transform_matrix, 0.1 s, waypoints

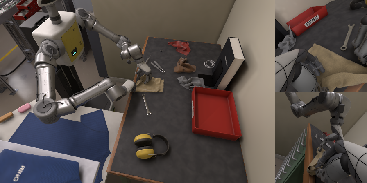R 587 -204 958, 11 31 -95, 31 89 32, 0, tips 18 47 132, 24 60 135, 7 57 133, -11 55 131. L 645 -84 948, -18 -10 -98, -96 25 16, 37, tips 14 -24 134, 25 -78 135, 6 -78 135, -11 -78 131. Base. Camera 788 -873 1820, -14 61 -78, 98 21 -1
right matrix: -0.945 0.311 0.105 0.587 0.328 0.894 0.306 -0.204 0.001 0.323 -0.946 0.958; gripper: 0.000; thumb: 0.018 0.047 0.132; index: 0.024 0.060 0.135; middle: 0.007 0.057 0.133; ring: -0.011 0.055 0.131
left matrix: -0.227 -0.956 -0.184 0.645 -0.964 0.248 -0.099 -0.084 0.140 0.155 -0.978 0.948; gripper: 0.037; thumb: 0.014 -0.024 0.134; index: 0.025 -0.078 0.135; middle: 0.006 -0.078 0.135; ring: -0.011 -0.078 0.131
base: 0.000 0.000 0.000

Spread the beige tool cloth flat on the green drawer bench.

right matrix: -0.945 0.311 0.105 0.586 0.328 0.894 0.306 -0.204 0.001 0.323 -0.946 0.958; thumb: 0.018 0.054 0.129; index: 0.024 0.053 0.132; middle: 0.006 0.057 0.133; ring: -0.011 0.054 0.131
left matrix: -0.227 -0.957 -0.183 0.645 -0.964 0.247 -0.101 -0.084 0.141 0.153 -0.978 0.944; gripper: 0.035; thumb: 0.014 -0.026 0.134; index: 0.025 -0.075 0.135; middle: 0.006 -0.075 0.135; ring: -0.011 -0.075 0.131
base: -0.001 0.000 0.000
